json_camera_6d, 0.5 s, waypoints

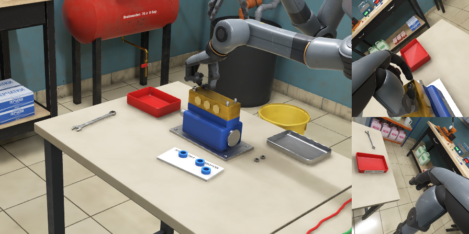R 179 -335 1959, -5 90 43, -100 -6 0, 96, tips 17 -13 122, 29 106 123, 6 107 125, -18 107 121. L 74 -85 1706, -4 91 42, 71 32 -62, 8, tips 17 -29 107, 25 -63 109, 6 -44 75, -13 -40 66. Base. Camera 787, 5 -90 -43
{"right": {"position": [0.179, -0.335, 1.959], "rotation": [-0.028, 0.426, -0.904, -0.998, -0.061, 0.002], "gripper": 0.096, "thumb": [0.017, -0.013, 0.122], "index": [0.029, 0.106, 0.123], "middle": [0.006, 0.107, 0.125], "ring": [-0.018, 0.107, 0.121]}, "left": {"position": [0.074, -0.085, 1.706], "rotation": [0.700, -0.274, 0.659, 0.713, 0.321, -0.624], "gripper": 0.008, "thumb": [0.017, -0.029, 0.107], "index": [0.025, -0.063, 0.109], "middle": [0.006, -0.044, 0.075], "ring": [-0.013, -0.040, 0.066]}, "base": [0.000, 0.000, 0.000]}

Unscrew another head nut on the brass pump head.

{"right": {"position": [0.179, -0.335, 1.960], "rotation": [-0.028, 0.426, -0.904, -0.998, -0.061, 0.002], "gripper": 0.096, "thumb": [0.017, -0.013, 0.122], "index": [0.029, 0.106, 0.124], "middle": [0.006, 0.107, 0.125], "ring": [-0.018, 0.107, 0.121]}, "left": {"position": [0.073, -0.088, 1.708], "rotation": [0.999, 0.051, 0.005, -0.017, 0.425, -0.905], "gripper": 0.000, "thumb": [0.018, -0.036, 0.105], "index": [0.025, -0.053, 0.106], "middle": [0.006, -0.044, 0.074], "ring": [-0.013, -0.040, 0.066]}, "base": [0.000, 0.000, 0.000]}
